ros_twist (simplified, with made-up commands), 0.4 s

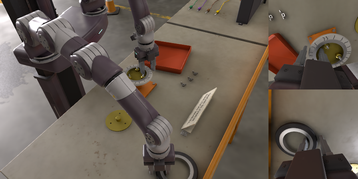R 593 -369 15, 1 0 -100, -92 -38 -1, 43. L 399 29 94, 1 0 -100, -66 -75 0, 43. Base. Camera 724 -712 750, -35 63 -69, 91 40 -9

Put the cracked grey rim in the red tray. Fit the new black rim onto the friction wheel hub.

right_twist: {linear: {x: 0.000, y: -0.001, z: 0.001}, angular: {x: 0.00, y: 0.00, z: 0.00}}
right_gripper: {position: 0.003}
left_twist: {linear: {x: -0.001, y: 0.000, z: 0.001}, angular: {x: 0.00, y: 0.00, z: -0.02}}
left_gripper: {position: 0.003}
cmd_vel: {linear: {x: 0.000, y: 0.000}, angular: {z: 0.000}}
